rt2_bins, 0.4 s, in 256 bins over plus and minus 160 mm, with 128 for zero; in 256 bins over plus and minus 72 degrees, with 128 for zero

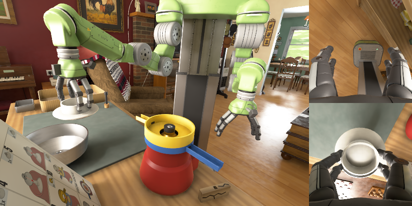R 501 -482 202, -1 0 -100, 44 90 0, 78, tips 19 -48 147, 18 46 147, -18 47 147, -18 -48 147. L 369 122 73, 0 0 -100, 0 -100 0, 126, tips 18 74 147, 18 -74 147, -18 -74 147, -18 74 147. Base. Camera 970 -150 395, -93 -11 -34, -13 99 4

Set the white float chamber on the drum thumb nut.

0 168 204 152 128 127 152 128 128 128 128 128 128 128 128 128 128 128 128 128 128 128 128 128 128 128 0 128 128 128 128 128 128 128 128 128 128 128 128 128 128 128
